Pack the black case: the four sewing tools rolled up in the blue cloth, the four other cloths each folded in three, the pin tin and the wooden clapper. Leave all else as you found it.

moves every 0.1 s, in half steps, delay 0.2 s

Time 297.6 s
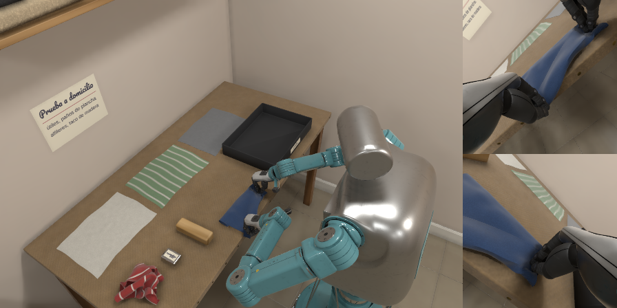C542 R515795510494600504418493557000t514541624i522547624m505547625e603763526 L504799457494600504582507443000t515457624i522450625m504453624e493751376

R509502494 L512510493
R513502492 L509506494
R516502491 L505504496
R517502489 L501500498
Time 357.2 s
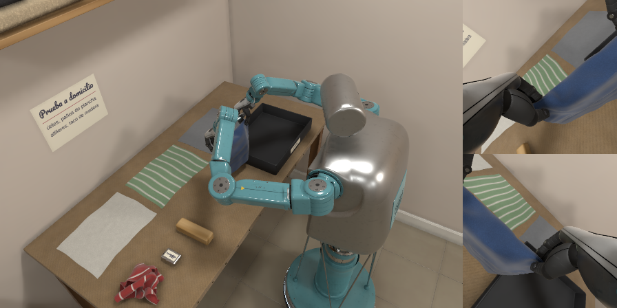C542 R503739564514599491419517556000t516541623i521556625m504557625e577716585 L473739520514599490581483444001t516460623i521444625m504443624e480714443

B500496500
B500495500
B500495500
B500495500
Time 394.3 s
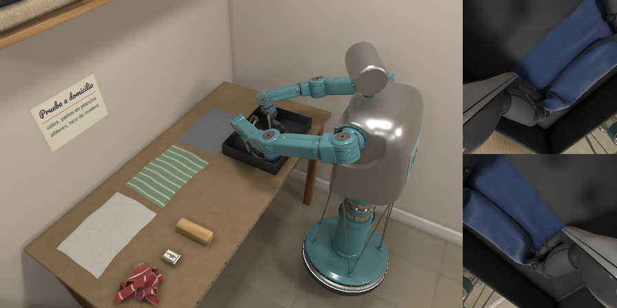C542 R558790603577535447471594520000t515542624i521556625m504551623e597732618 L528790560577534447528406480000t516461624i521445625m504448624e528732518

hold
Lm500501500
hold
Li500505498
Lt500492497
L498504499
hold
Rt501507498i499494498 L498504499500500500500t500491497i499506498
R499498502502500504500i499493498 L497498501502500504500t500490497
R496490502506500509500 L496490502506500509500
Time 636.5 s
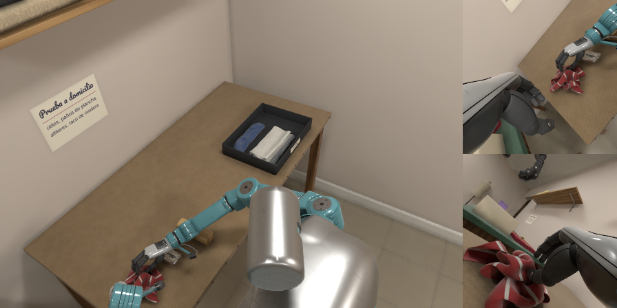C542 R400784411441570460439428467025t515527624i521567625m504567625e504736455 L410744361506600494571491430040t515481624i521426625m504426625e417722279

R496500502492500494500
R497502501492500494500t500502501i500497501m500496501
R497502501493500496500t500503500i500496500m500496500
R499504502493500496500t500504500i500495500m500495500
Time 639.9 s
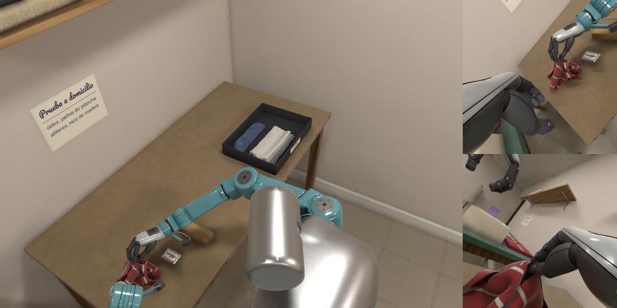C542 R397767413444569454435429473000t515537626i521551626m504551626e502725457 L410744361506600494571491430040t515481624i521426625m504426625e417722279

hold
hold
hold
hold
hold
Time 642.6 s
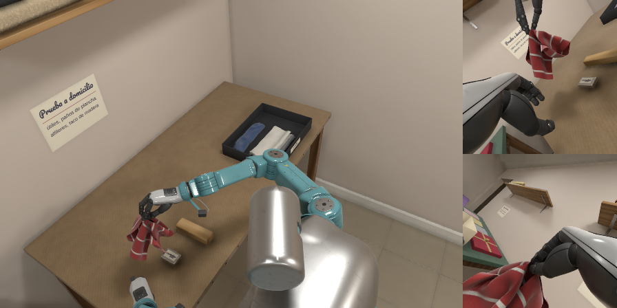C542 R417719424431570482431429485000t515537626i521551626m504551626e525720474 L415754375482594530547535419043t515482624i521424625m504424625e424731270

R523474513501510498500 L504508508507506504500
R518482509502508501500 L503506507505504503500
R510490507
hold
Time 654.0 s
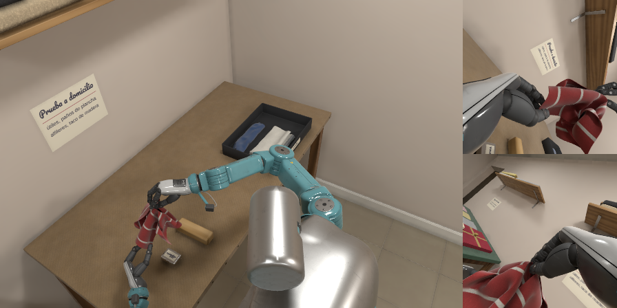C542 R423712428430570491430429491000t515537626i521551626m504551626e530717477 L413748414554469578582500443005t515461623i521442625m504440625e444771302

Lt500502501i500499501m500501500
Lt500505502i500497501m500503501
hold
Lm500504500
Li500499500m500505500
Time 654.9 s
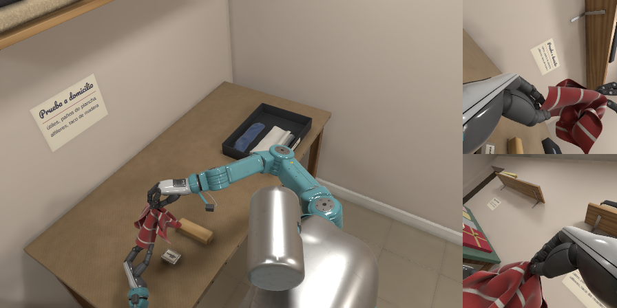C542 R423712428430570491430429491000t515537626i521551626m504551626e530717477 L413748414554469578582500443003t515463625i521441625m504449625e444771302

Lt501488496m500503499
Lt501489496i499506498
Lt501489496i499507498m501505498
hold
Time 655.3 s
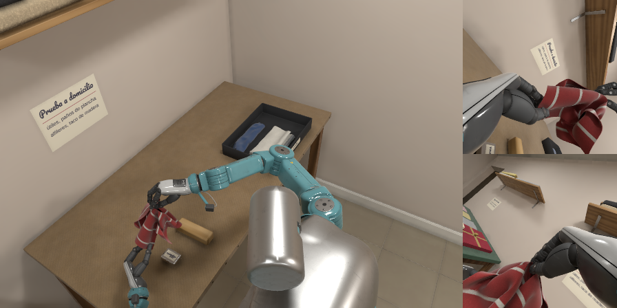C542 R423712428430570491430429491000t515537626i521551626m504551626e530717477 L413748414554469578582500443000t516459624i521445625m504448625e444771302

hold
Lt501488496
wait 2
Lm500505498
Le513510509
Le525518517
Le531520523
Li500507497e533520527
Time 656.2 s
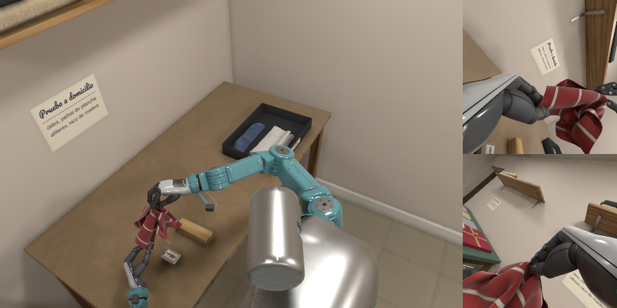C542 R423712428430570491430429491000t515537626i521551626m504551626e530717477 L413748414554469578582500443000t516459624i521445625m504448625e445772303

R501498498 L500498500499498502500e531516523
R504496501498502499500 L501490496492494509500e507502497
R507492500496504502500 L501480491485490516500e477486466
R510490499496506502500 L501474488483488522500e455472449
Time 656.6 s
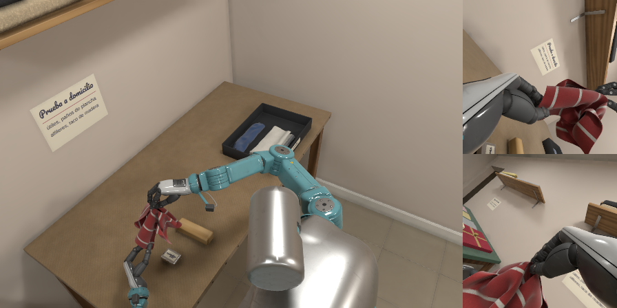C542 R424711428430570491430429491000t515537626i521551626m504551626e530717477 L413748414554470579583501444000t516459624i522445625m504448625e452776308

R510490499494506501500 L501474491483486522500e444460444
R509490501494506501500 L502474489483488522500e439450443
R510492499495504504500 L505472489483488522500e452456456
R512490501495504504500 L505472489483488522500e483484482
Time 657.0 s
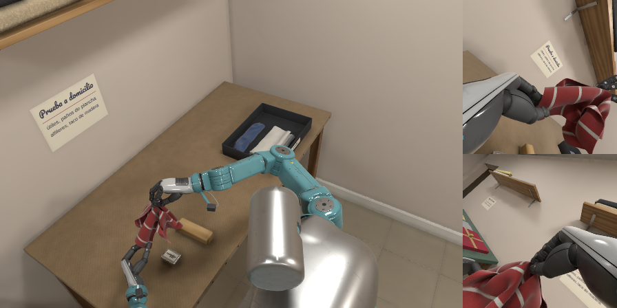C542 R425709428428569491431428496000t515537626i521550626m504551626e531718477 L413743412549489586587507451000t516458624i522445625m504448625e444771298

R511490502496506502500 L504472491483488522500
R512490501494506501500 L501476491480486523500
R510490499494504501500 L501474491482486524500
R509490501495504504500 L501474491483486522500
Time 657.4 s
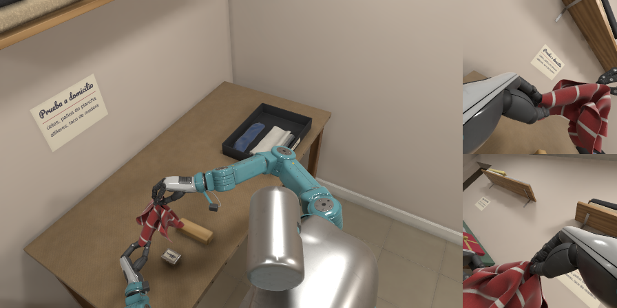C542 R428707428427567492432427501000t515537626i521550626m504551626e532719477 L414738410542508590589516457000t516458624i522445625m504448625e439767294

R509492501495506504500 L503476492483488522500
R510492499496506502500 L503476492482488524500
R510490499496506502500 L504474491480488523500
R512490501496504502500 L504474491481486521500
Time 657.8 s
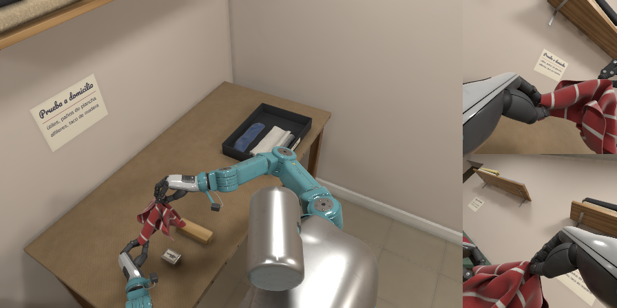C542 R430705428425566492434425507000t515537626i521550626m504551626e532720477 L413734408530526592589526463000t516458624i522445625m504448625e441768297

R511490502494504501500 L503474492483486522500
R509490501494506501500 L504476493483488522500
R510492499495506504500 L504476493482488524500
R510492499495506504500 L506470492480488523500
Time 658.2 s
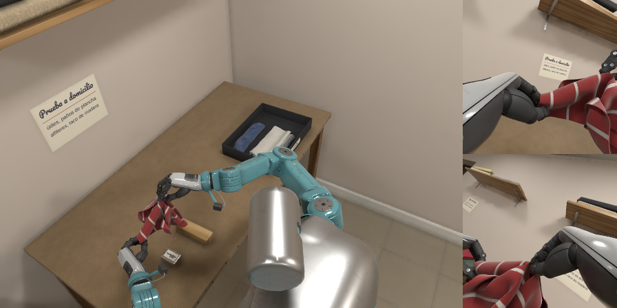C542 R432703428424564492435425512000t515537626i521550626m504551626e533720477 L413729406515542590588536468000t516458624i522445625m504448625e438767300

R512490501496506502500 L510464492481488521500
R510490499496504502500 L510462492483488522500
R510490499496504502500 L510462492483488522500
R509490501494506501500 L510462492482488524500
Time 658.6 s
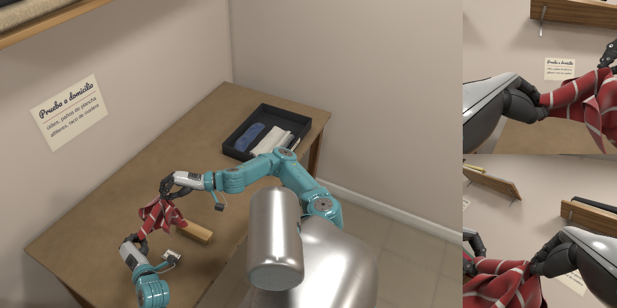C542 R434701428422562493438424517000t515537626i521550626m504551626e532720477 L414723404499555584584546470000t516458624i522445625m504448625e433762305

R509490501493506503500 L510462492482486524500
R510490499495504504500 L508464491481486521500
R510492499496504502500 L510464492481488521500e469448532
R510492499496506502500 L510464492480488523500e466438526
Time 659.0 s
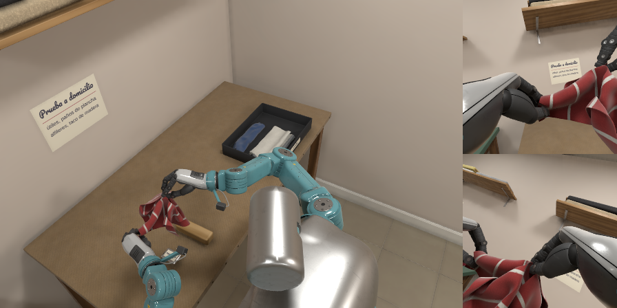C542 R436699428421561494440423522000t514537626i521550626m504550626e532720477 L416715402481563575578556472000t516458624i522445625m504448625e427755312

R510490499496506502500 L508464491482488524500e470438528
R510490499494506501500e501492503 L510464492483488522500e476444532
R509490501493504503500 L511464495481488521500
R512490501495504504500 L509464494481486521500
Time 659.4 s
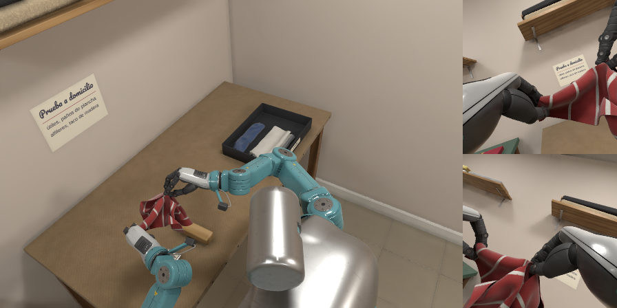C542 R438697428419559495442423527000t514537626i521550626m504550626e532720477 L417708400464568564570565470000t516458624i522445625m504448626e420743318

R512492501496506502500 L509466494483486522500
R509490501496506502500 L509466494483488522500
R509490501496504502500 L512464493483490522500e488434521
R510492499496504502500 L514466497483490522500e474378488
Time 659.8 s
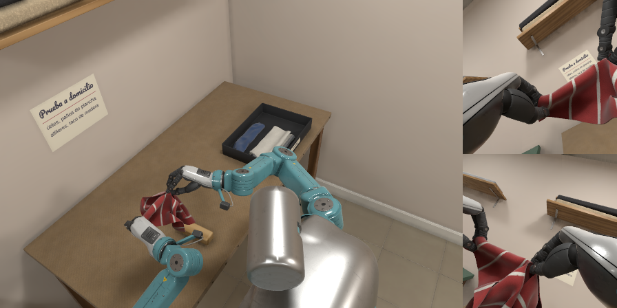C542 R440695429418557496445423532000t514537626i521550626m504550626e532719477 L418700398447568551562572468000t516458624i522445625m504448626e417732326

R510492499494504501500 L509470497482490519500e474332459
R506492499496504502500 L501480491488490511500e489358459
L498490492495494504500e501432481
R500500500 Le500482493
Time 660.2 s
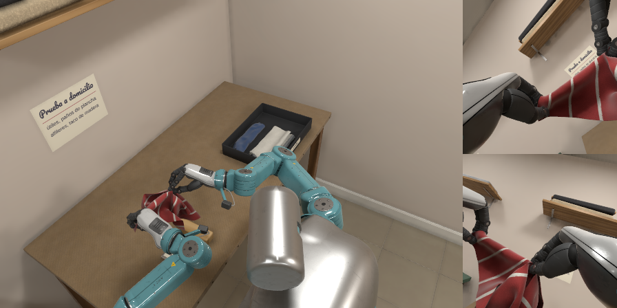C542 R442693429417556496447423536000t514537626i521550626m504550626e531719477 L420693396433564538553577464000t516458624i522445625m504448626e413708325

hold
L500500500
hold
hold
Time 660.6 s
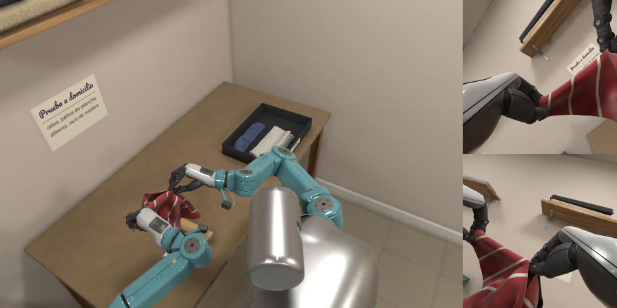C542 R442693429417555497447423537000t514537626i521550626m504550626e531719477 L420693396432564536553577464000t516458624i522445625m504448626e413699322

hold
hold
hold
hold
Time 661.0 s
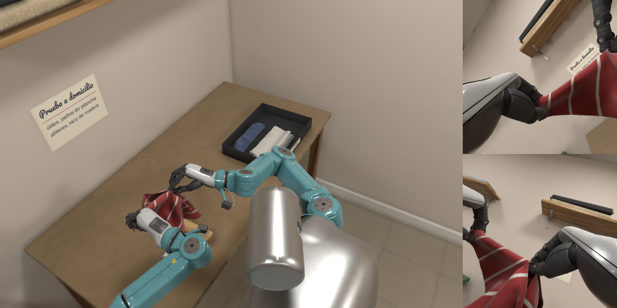C542 R442693429417555497447423537000t514537626i521550626m504550626e531719477 L420693396432564536553577463000t516458624i522445625m504448626e413700322

hold
hold
hold
hold
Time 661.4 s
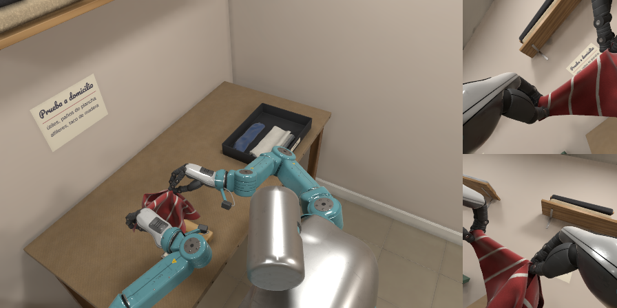C542 R442693429417555497447423537000t514537626i521550626m504550626e531719477 L420693396432564536553577463000t516458624i522445625m504448626e413700322

hold
hold
hold
hold
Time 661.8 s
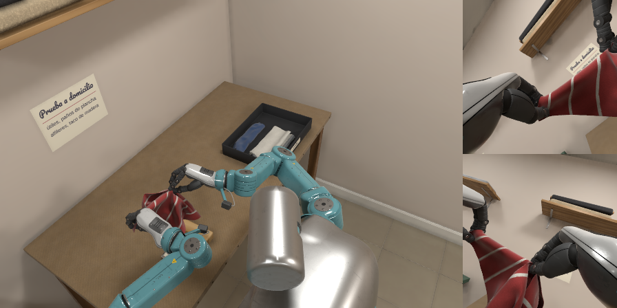C542 R442693429417555497447423537000t514537626i521550626m504550626e531719477 L420693396432564536553577463000t516458624i522445625m504448626e413700322

hold
hold
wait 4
R504500505500498500500t502516494i499490496
R506500509497496501500t502515495i500491496m500495497
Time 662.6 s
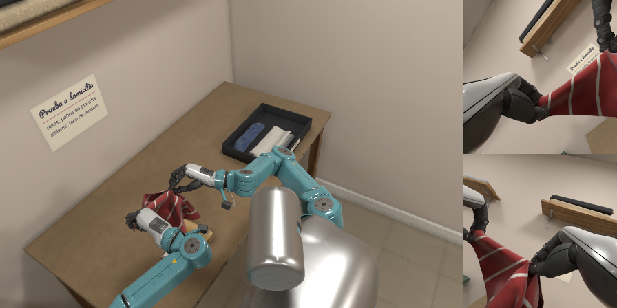C542 R442693429417555497447423537000t514537626i521550626m504550626e531719477 L420693396432564536553577463000t516458624i522445625m504448626e413700322

R507500512496496502500t502514496i500492497m500496498
R507502512t501513496
R507502512497496501500t501512497
R507500512497496501500t501511497i499493498
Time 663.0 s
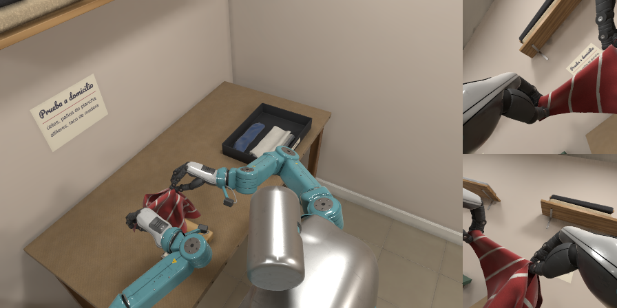C542 R443693430416555494447423537000t515538625i522551626m504550625e534719478 L420693396432564536553577463000t516458624i522445625m504448626e413700322

R508500513498496503500
R508500513498496503500
R507500512497496501500
R507500512497498501500
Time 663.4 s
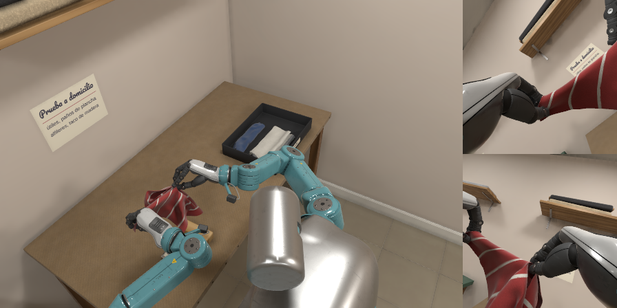C542 R445693432416553491447423536000t515537626i522550626m504549625e539721479 L420693396432564536553577463000t516458624i522445625m504448626e413700322

R507500512497498501500
R508500513497496501500
R508500513498496503500
R508500513498496503500
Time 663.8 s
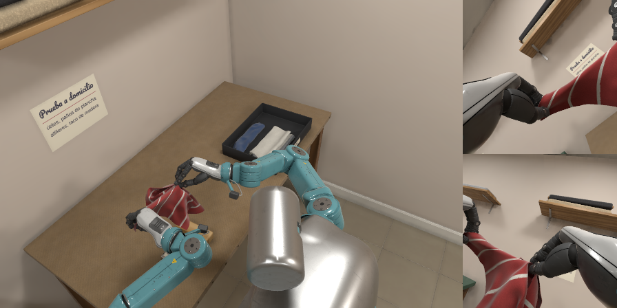C542 R446693435416553488447424537000t515537626i522550626m504549625e544721479 L420693396432564536553577463000t517458624i522445625m504448626e413700322

R507500514
R507500514497498501500
hold
hold
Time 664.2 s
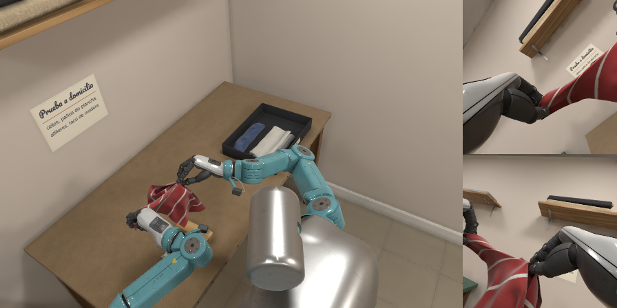C542 R448693437416551484447423536000t515537626i522550626m504549625e548722480 L420693396433564537553577463000t517458624i522445625m504448626e413700322

R502498504t500511497
hold
hold
hold
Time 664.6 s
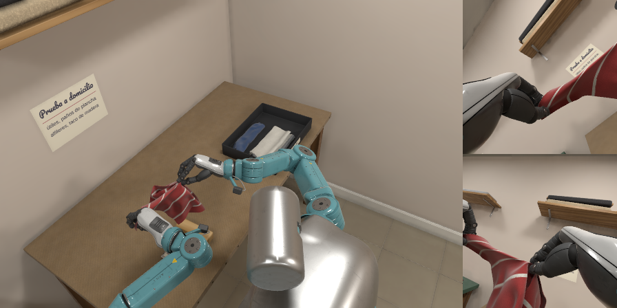C542 R448693437416551483447424537000t515537626i522550626m504549625e550722480 L420693396433564537553577463000t517458624i522445625m504448626e413700322

hold
hold
hold
hold
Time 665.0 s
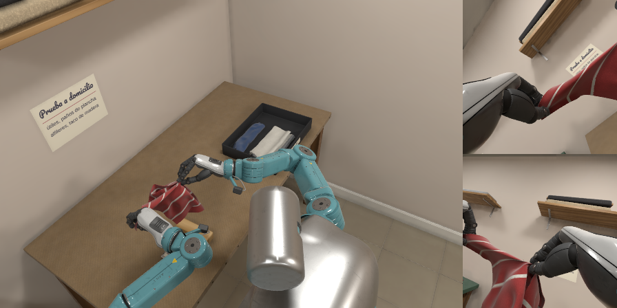C542 R448693437416551483447424537000t515537626i522550626m504549625e550722480 L420693396433564537553577463000t517458624i522445625m504448626e413700322

hold
hold
hold
hold
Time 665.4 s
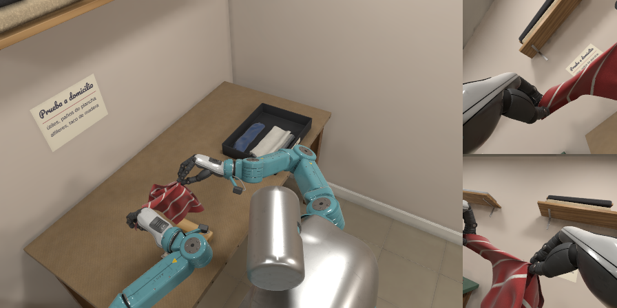C542 R448693437415551483447424537000t515537626i522550626m504549625e550722480 L420693396433564537553577463000t517458624i522445625m504448626e413700322

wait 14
Rt500510497
Rt500509497i499495498
Rm500499500
Rt501506499
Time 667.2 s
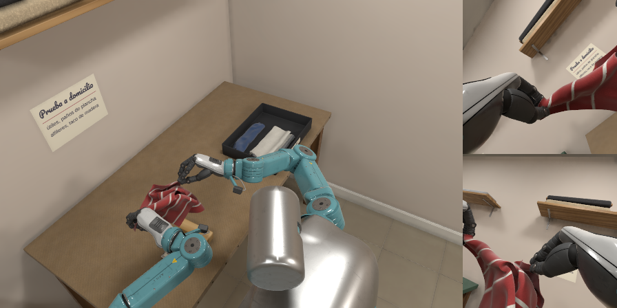C542 R448693438415551484447424537000t515540625i522546624m504548625e550722480 L420693396432564536553577463000t517458624i522445625m504448626e413700322

R502500501500498500500t501506499
R502500504
R503500507499498502500
R504500505
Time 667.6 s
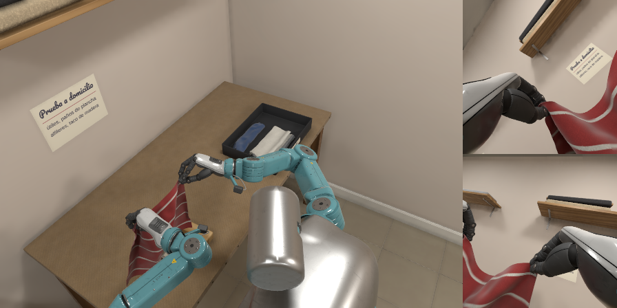C542 R449693438416551483447424537000t514539626i521546624m504548626e551722480 L419693396432564536553577463000t517458624i522445625m504448626e413700322

R504500505499498502500t501506498
R504500505497496501500
R503500507
R504500505499498502500
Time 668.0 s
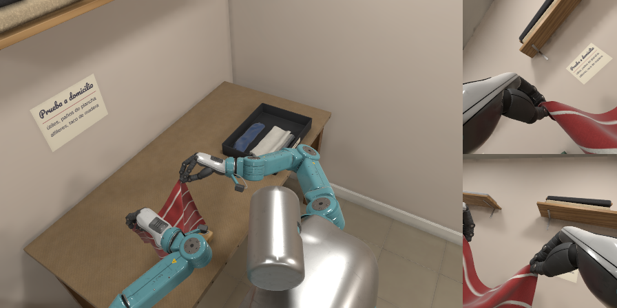C542 R449693439415550481447423536000t514539626i521546624m504548626e553722480 L420693396432564536553577463000t517458624i522445625m504448626e413700322

R502500504499498502500
R502500504
hold
hold
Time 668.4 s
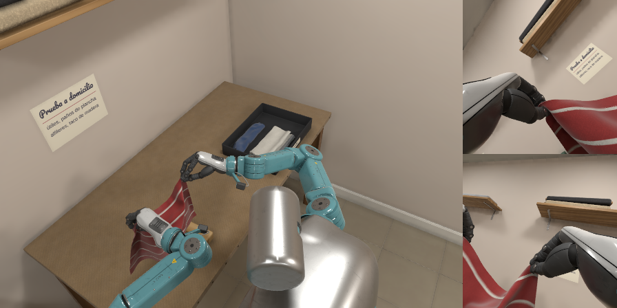C542 R450693440415549479447424536000t514538625i521546624m504548625e556722480 L420693396432564536553577463000t517458624i522445625m504448626e413700322

hold
hold
hold
hold
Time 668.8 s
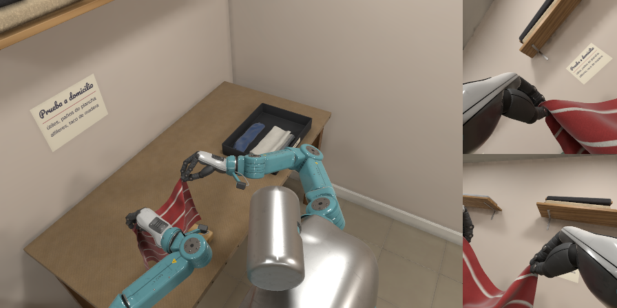C542 R450693440415549479447424536000t514538625i521546624m504548625e556722480 L420693396432564536553577463000t517458624i522445625m504448626e413700322

hold
hold
hold
hold
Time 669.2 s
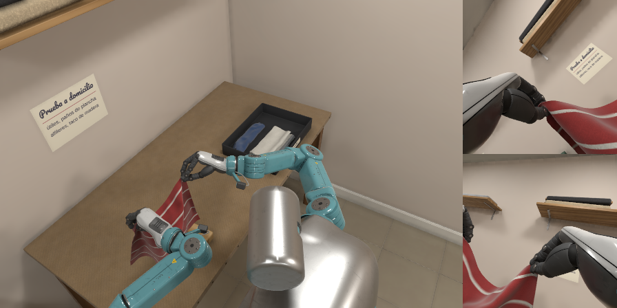C542 R450693440415549479447424536000t514538625i521546624m504548625e556722480 L420693396432564536553577463000t517458624i522445625m504448626e413700322

hold
Ri499500500
hold
hold
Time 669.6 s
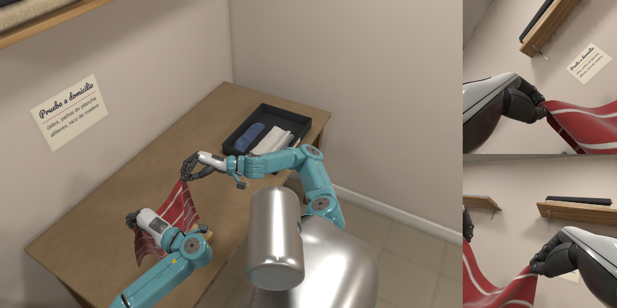C542 R450693440415549479447424536000t514538625i521546624m504548625e556722480 L420693396432564536553577463000t517458624i522445625m504448626e413700322

Ri500499500
hold
hold
hold
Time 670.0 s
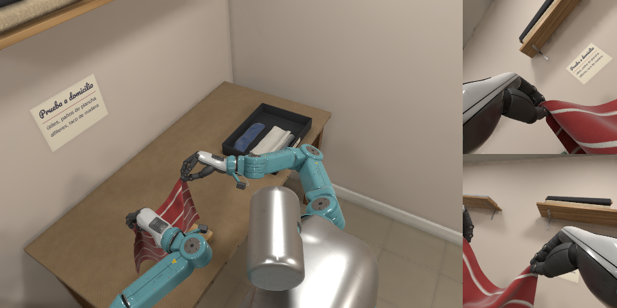C542 R450693440415549479447424536000t514539625i521548625m504548626e556722480 L420693396432564536553577463000t517458624i522445625m504448626e413700322

hold
hold
hold
hold
